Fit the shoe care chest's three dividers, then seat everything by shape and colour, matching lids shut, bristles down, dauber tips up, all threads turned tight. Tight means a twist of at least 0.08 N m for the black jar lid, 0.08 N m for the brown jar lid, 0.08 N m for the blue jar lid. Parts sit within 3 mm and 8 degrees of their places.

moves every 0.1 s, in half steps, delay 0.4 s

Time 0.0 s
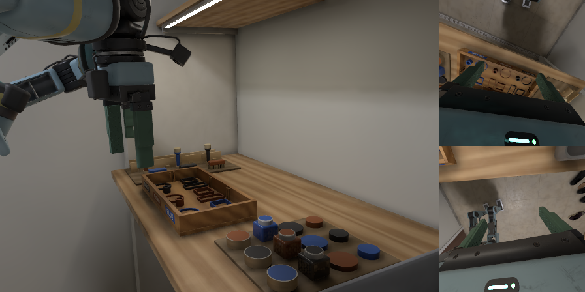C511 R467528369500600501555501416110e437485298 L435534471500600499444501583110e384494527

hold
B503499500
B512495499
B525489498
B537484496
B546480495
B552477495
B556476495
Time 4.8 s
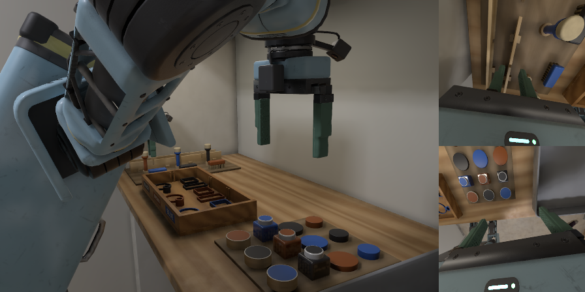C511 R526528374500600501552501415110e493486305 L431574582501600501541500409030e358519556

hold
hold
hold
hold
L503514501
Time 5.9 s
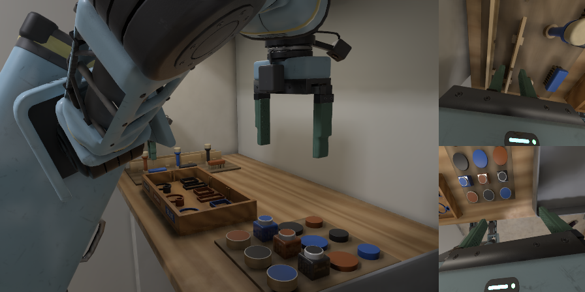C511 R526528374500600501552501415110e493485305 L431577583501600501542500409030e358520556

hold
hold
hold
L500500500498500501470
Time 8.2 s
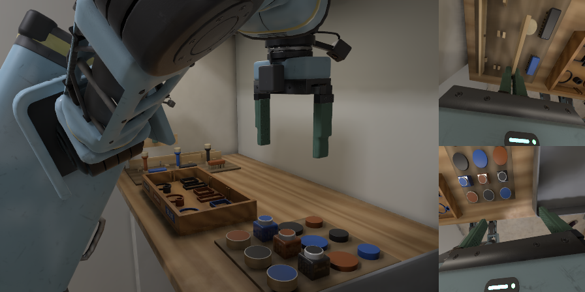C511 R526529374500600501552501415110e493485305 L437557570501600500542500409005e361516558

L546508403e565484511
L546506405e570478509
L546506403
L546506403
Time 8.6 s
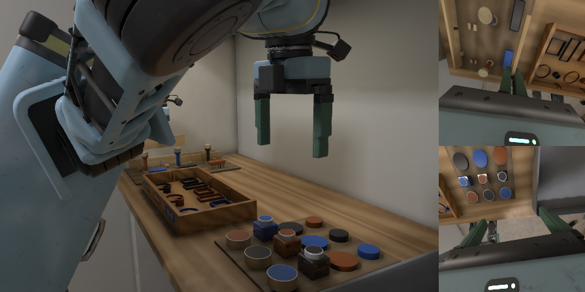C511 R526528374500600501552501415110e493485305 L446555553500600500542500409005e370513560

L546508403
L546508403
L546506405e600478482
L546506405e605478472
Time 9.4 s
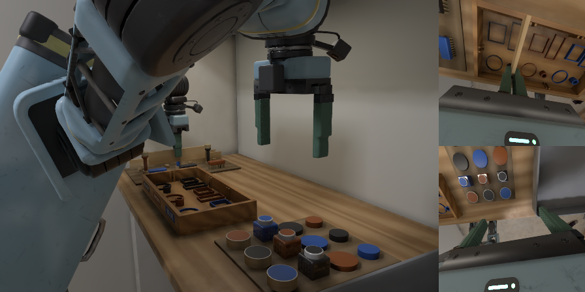C511 R526528374500600501552501415110e493485305 L467559507500600500542500409005e408504560

L538528421
L529538437
L516538464
L508530486
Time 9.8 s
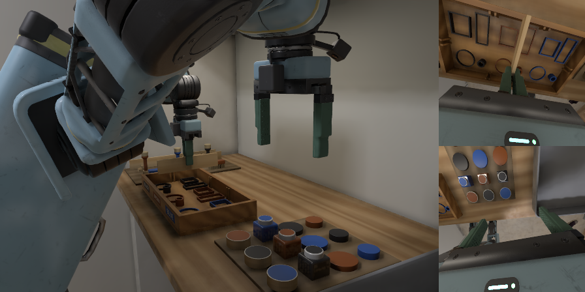C511 R526529374500600501552501415110e493485305 L478561486500600500542500409005e431500550

L503518497
L501510497
hold
hold
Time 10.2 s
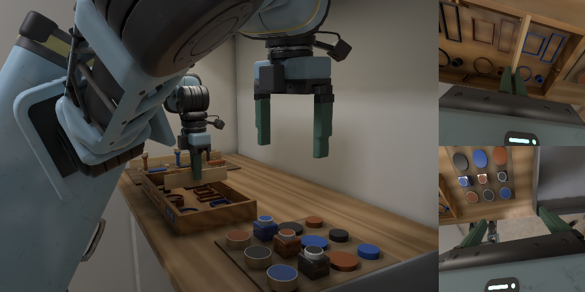C511 R526528374500600501552501415110e493485305 L483568474500600500542500409005e445503541

hold
hold
hold
hold
hold
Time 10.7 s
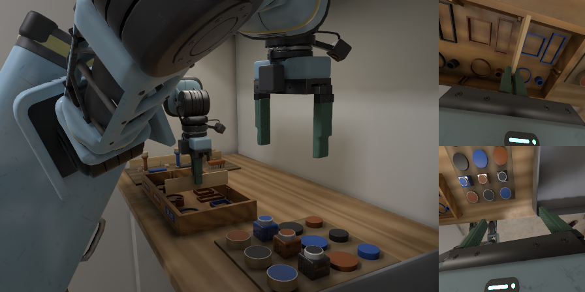C511 R526528374500600501552501415110e493485305 L484570474500600500542500409005e446504540

L501504502
L503506503
L503508501
L500508500
L500508500
L500508500
L500506500
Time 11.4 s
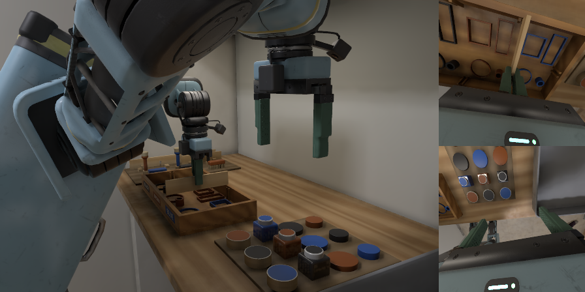C511 R526528374500600501552501415110e493485305 L484571474500600500542500409005e446505541

hold
hold
hold
L500504500
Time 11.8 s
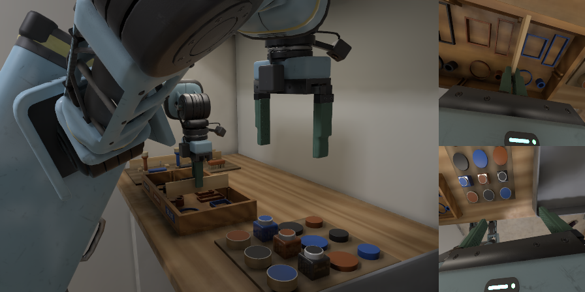C511 R526528374500600501552501415110e493485305 L484572474500600500542500409005e446506541

L500508500
L500508500
hold
hold
hold
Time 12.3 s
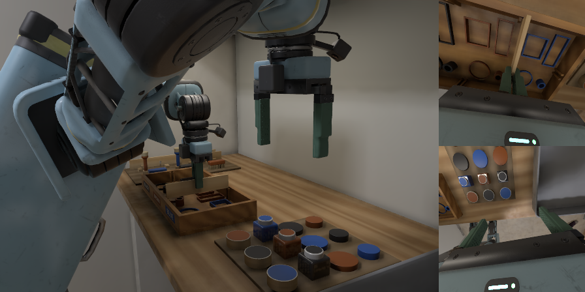C511 R526528374500600501552501415110e493485305 L484573474500600500542500409005e446506541

L500510500
L500522500
L500530500
L500532500
L500526500
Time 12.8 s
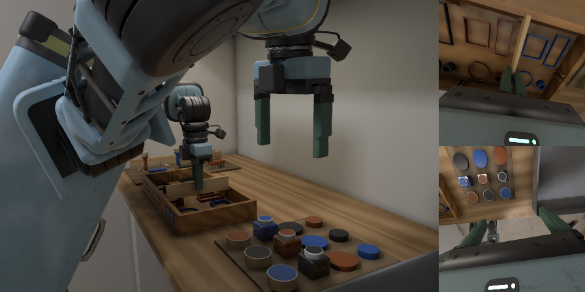C511 R526528374500600501552501415110e493485305 L484574474500600500542500409005e446507541

L500516500
hold
L500502500
hold
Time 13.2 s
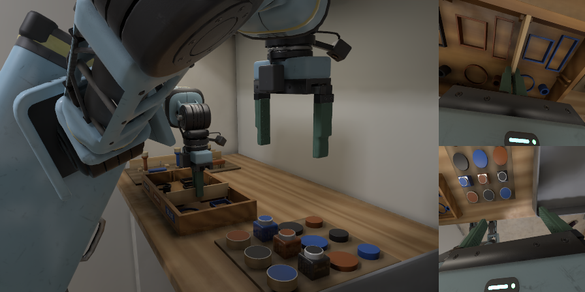C511 R526528374500600501552501415110e493485305 L484580474500600500542500409005e447510541

hold
L500500500500500500519
hold
hold
hold
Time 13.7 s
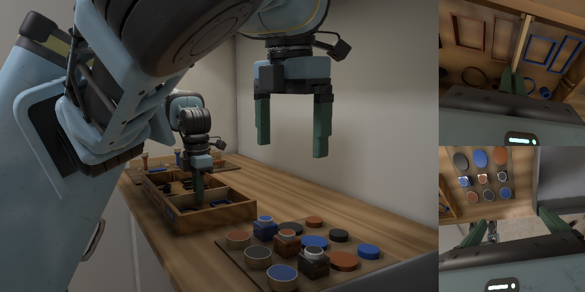C511 R526528374500600501552501415110e493485305 L484582474500600500542500409005e448512541

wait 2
L500484500
L500462500e494474502
Re500500500 L500436504e488458503
L499418513e481452505
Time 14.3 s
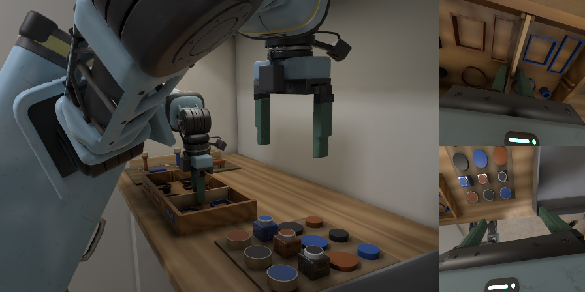C511 R526528374500600501552501415110e493485305 L484582474500600500542500409024e448512541

L499424535
L497442557
L493468582
L492492600
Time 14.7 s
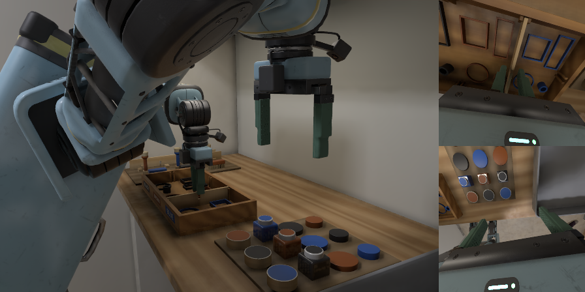C511 R526528374500600501552501415110e493485305 L484574474500600500542500409024e446507541

L492504606
L493506608e424510541
L494508610
L493508608
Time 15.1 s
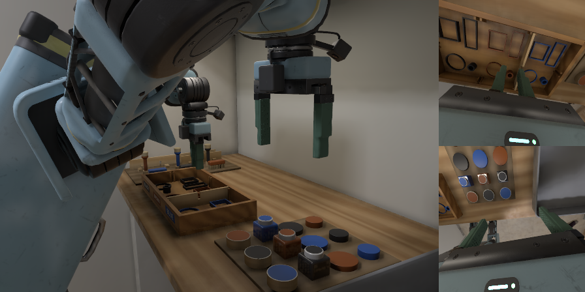C511 R526528374500600501552501415110e493485305 L483561486500600499542499409024e436501548

L493510608
L493508608
L493506608
L493508608e457510510
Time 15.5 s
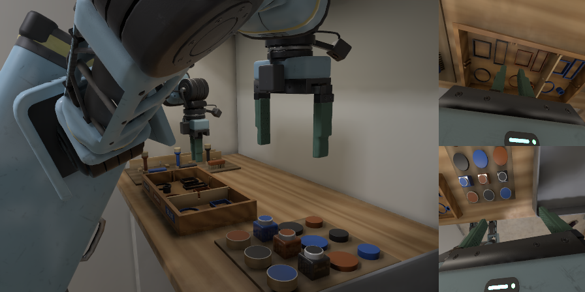C511 R526528374500600501552501415110e493485305 L481562510500600499542499409024e419504557

L492508611e462504506
L494508610502500499500
L493506608
L493504608
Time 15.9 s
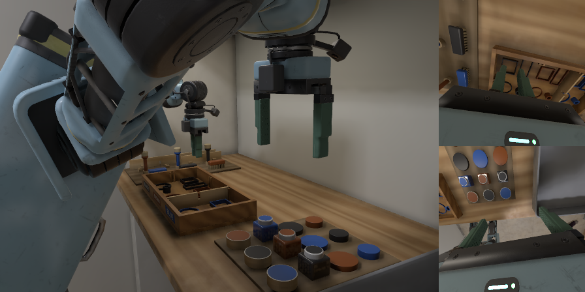C511 R526528374500600501552501415110e493485305 L479564534500600499542499409024e407509561

L492508611
L494508610
L495508607
L494508605
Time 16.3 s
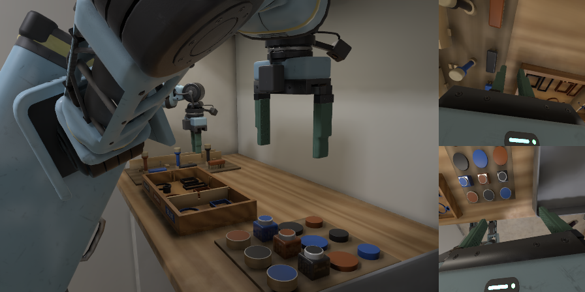C511 R526528374500600501552501415110e493485305 L478566558501600499542499409024e400510562

L495518597e531502497
L496526583
L498526556
L501522530
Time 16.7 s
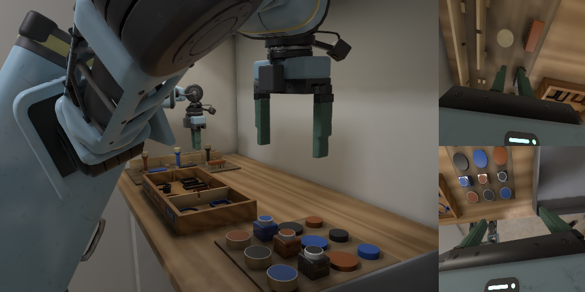C511 R526528374500600501552501415110e493485305 L476567583501600499542499409024e401513562

L503514512
L502508506
hold
hold
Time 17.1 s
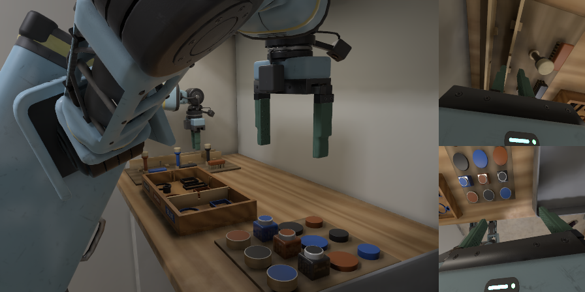C511 R526528374500600501552501415110e493485305 L474572600501600499542499409024e407514561

L500500500
hold
hold
hold
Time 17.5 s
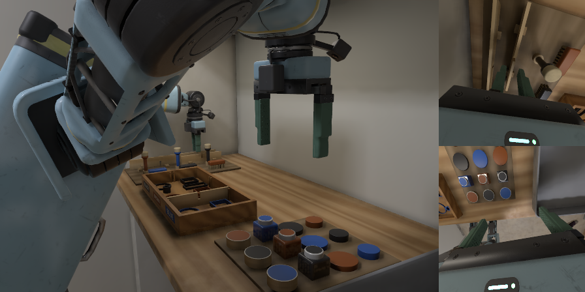C511 R526528374500600501552501415110e493485305 L474575602501600500542499409024e409515561

hold
L500514500500500500506
L499528498
L499538498
L500536500
L500526500
L500514500
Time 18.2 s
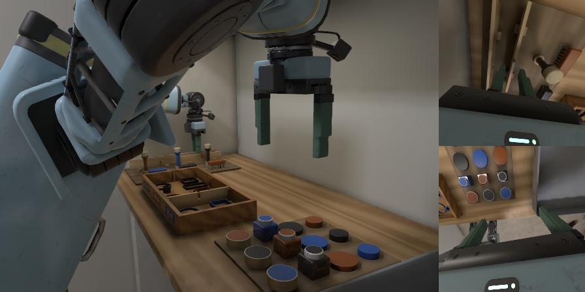C511 R526528374500600501552501415110e493485305 L474577602501600500542499409030e409516561

hold
hold
hold
L500500500500500500470
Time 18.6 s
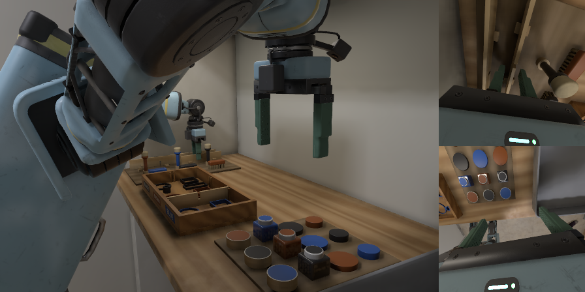C511 R526528374500600501552501415110e493485305 L474583602501600500542499409030e409519561

hold
hold
hold
hold
hold
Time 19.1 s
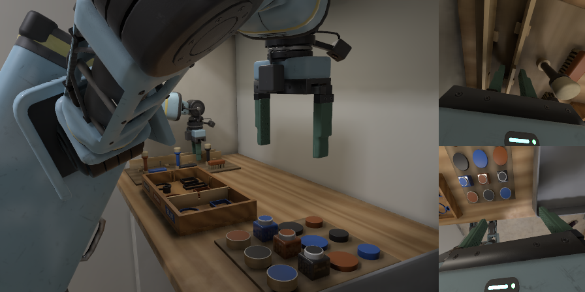C511 R526528374500600501552501415110e493485305 L474584602501600500542499409025e409519561

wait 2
L500484500
L501466497
L501440491
L497422482
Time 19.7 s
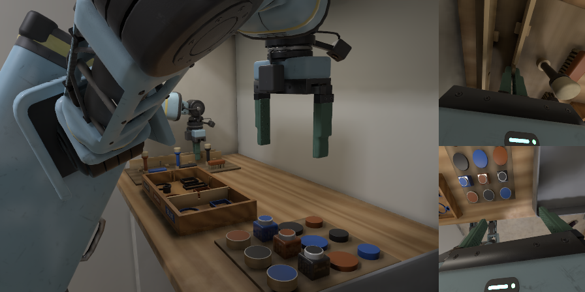C511 R526528374500600501552501415110e493485305 L474584602501600500542499409005e409519561

L497414469
L496416457
L494428442
L494448429
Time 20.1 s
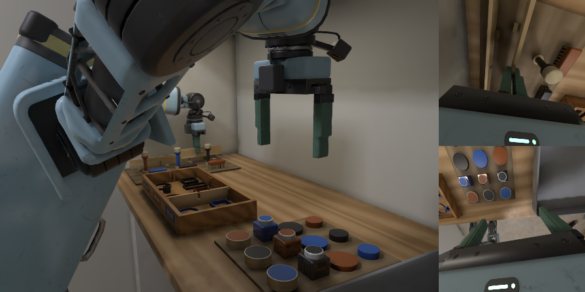C511 R526528374500600501552501415110e493485305 L474574601501600500542499409005e408516561

L492472415e464486501
L491492405e468490502
L490504399
L492508398
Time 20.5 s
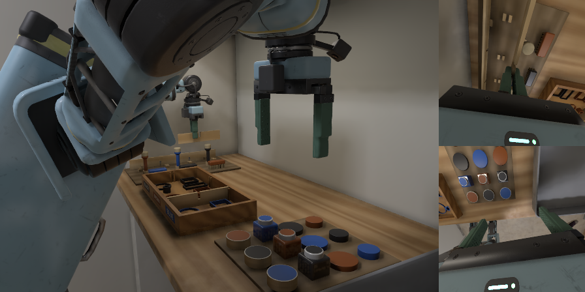C511 R526528374500600501552501415110e493485305 L473557590501600500542500409005e402509562

L492510398
L490510399
L490510397
L491510396e510492498
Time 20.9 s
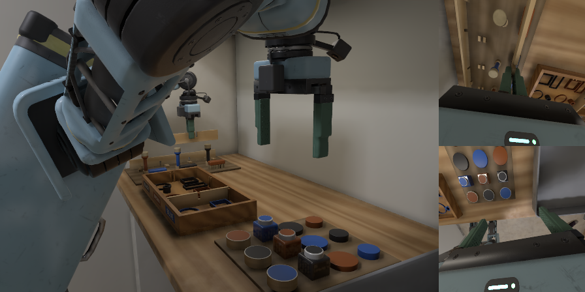C511 R526528374500600501552501415110e493485305 L471555569501600501542500409005e395507562

L492508398e516490498
L490508399e523492498
L490508399e533492496
L493510400e539490495
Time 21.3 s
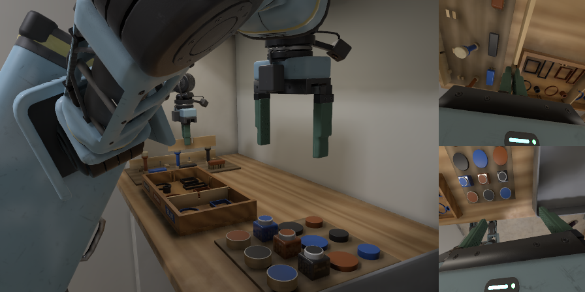C511 R526528374500600501552501415110e493485305 L469557547501600500542500409005e393508562

L491512400e545488493
L490516403
L492528419
L495538438
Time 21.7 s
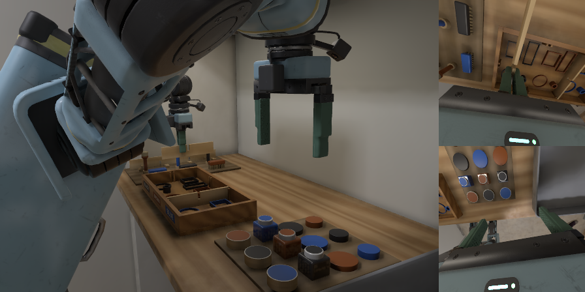C511 R526528374500600501552501415110e493485305 L468559525501600501542500409005e399506562

L496538463
L498528484499500498500
L500518494
L501510497
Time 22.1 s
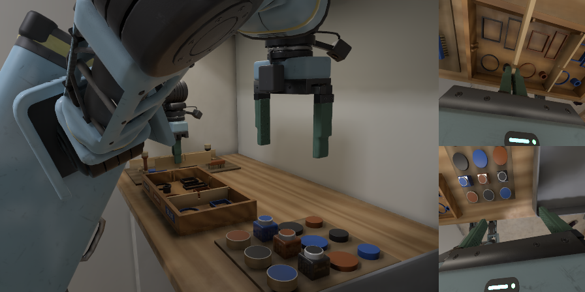C511 R526528374500600501552501415110e493485305 L466564505500600501542500409005e410504560

hold
hold
hold
hold
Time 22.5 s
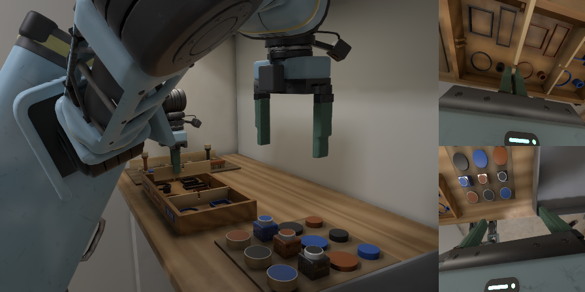C511 R526528374500600501552501415110e493485305 L466570501501600500542500409005e414507559

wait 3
L500504500
L500506500
L498508501
L500508500
L500508500
L500508500
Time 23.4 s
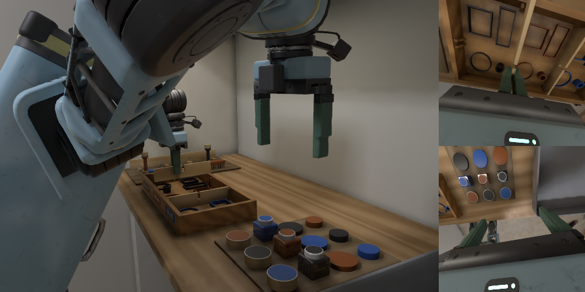C511 R526528374500600501552501415110e493485305 L466570501501600500542500409005e414508559

L500506500
hold
hold
hold
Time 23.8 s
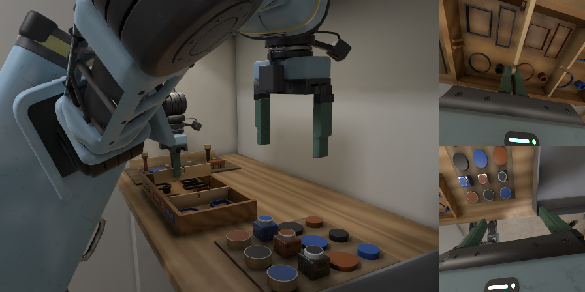C511 R526528374500600501552501415110e493485305 L466572501501600500542500409005e415509559

L500504500
L500508500
L500508500
hold
hold
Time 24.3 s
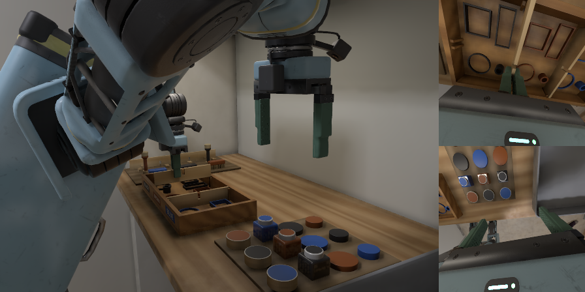C511 R526528374500600501552501415110e493485305 L466573501501600500542500409005e415509559

hold
L500510500e502498499
L500522500
L500530500
L498532501
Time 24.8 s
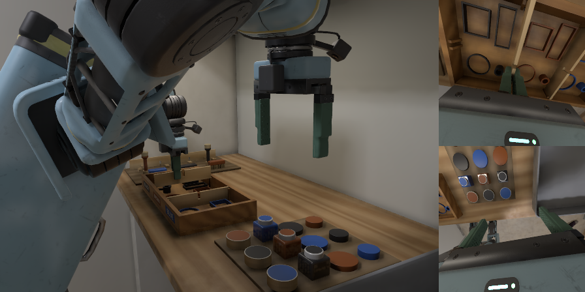C511 R526528374500600501552501415110e493485305 L466574502501600500542500409005e415510559

L500524500
L500516500
hold
hold
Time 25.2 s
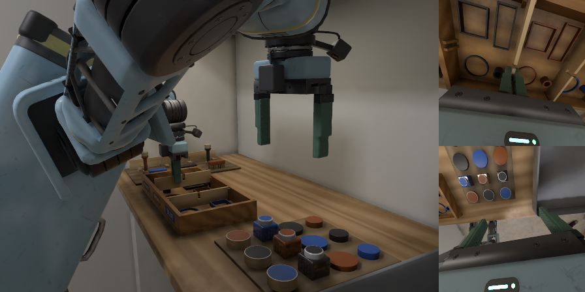C511 R526528374500600501552501415110e493485305 L466578501501600500542500409005e415511559

hold
L500500500498500501519
hold
hold
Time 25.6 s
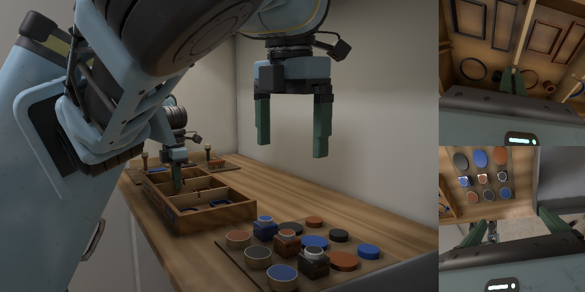C511 R526528374500600501552501415110e493485305 L466582502501600500542500409005e416513559

hold
hold
hold
hold
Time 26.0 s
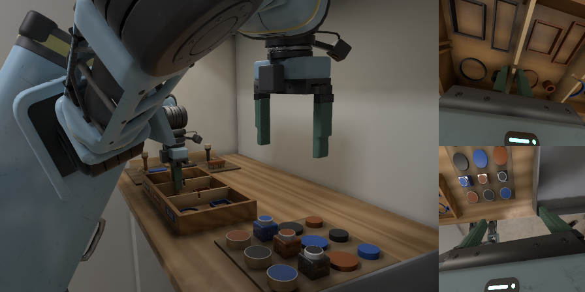C511 R526528374500600501552501415110e493485305 L466582502501600499542499409020e416513559

hold
L500484500
L500466500
L500440504
L500424511e482458498
L500428532e467462502
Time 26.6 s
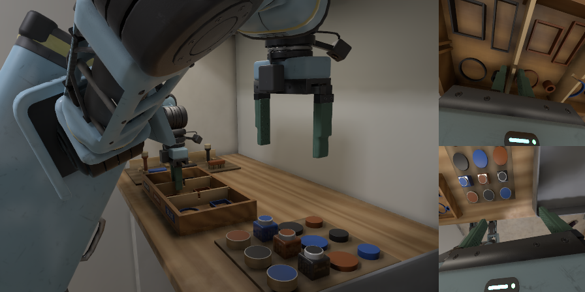C511 R526528374500600501552501415110e493485305 L466582502501600499542499409024e416513559

L498442555
L496466579
L496486594
L494498601
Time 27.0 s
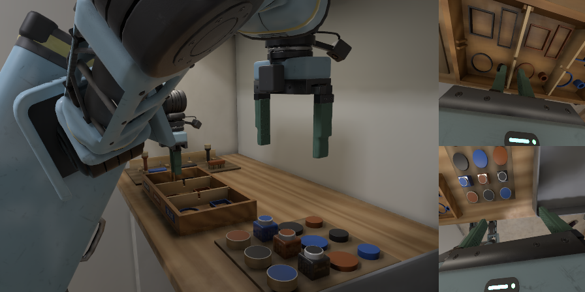C511 R526529374500600501552501415110e493485305 L466568503501600499542499409024e413507559

L495500603
L495500603e449506503
L495500603
L495500603
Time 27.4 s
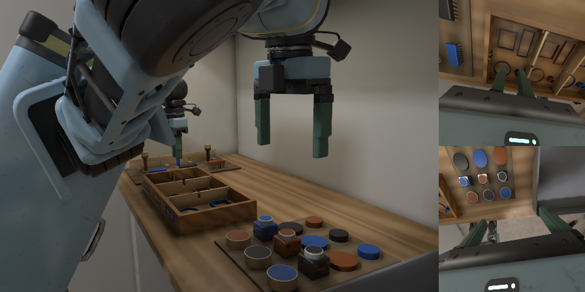C511 R526528374500600501552501415110e493485305 L465562521501600499542499409024e400506562

L494502601503500501500
L495500603
L497500602
L497500602
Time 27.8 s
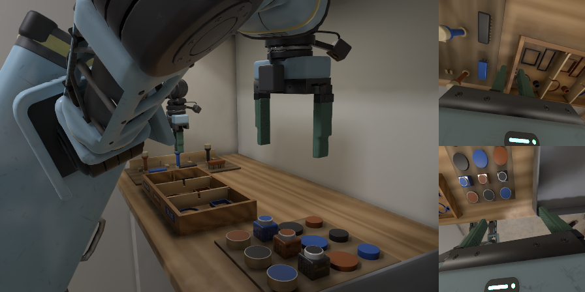C511 R526528374500600501552501415110e493485305 L463562544501600499542498409024e389509562

L495502603
L495504603e513494499
L496508600
L496516598
